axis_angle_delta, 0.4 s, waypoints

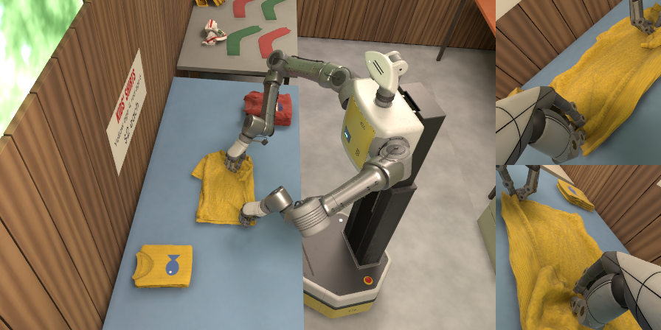R 540 -242 17, 0 1 -100, 88 47 0, 0, tips 19 51 128, 23 65 134, 6 62 134, -12 62 131. L 546 63 19, 0 0 -100, -91 42 0, 0, tips 20 -53 128, 28 -64 134, 6 -60 133, -11 -62 132. Base. Camera 877 1109 1590, -19 -64 -74, -97 23 4

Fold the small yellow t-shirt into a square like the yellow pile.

right position: -0.3 -0.2 0.0; thumb: 0.3 2.8 -1.6; index: -0.2 -2.5 -1.1; middle: 0.0 -1.2 -0.5; ring: 0.0 -0.3 0.0
left position: -0.4 0.2 0.0; rotation: -0.34 0.33 -0.88 0.5; thumb: 0.2 -2.7 -1.5; index: -0.7 2.5 -1.1; middle: 0.0 0.9 -0.3; ring: 0.0 0.3 0.0
base: 0.0 0.1 0.0
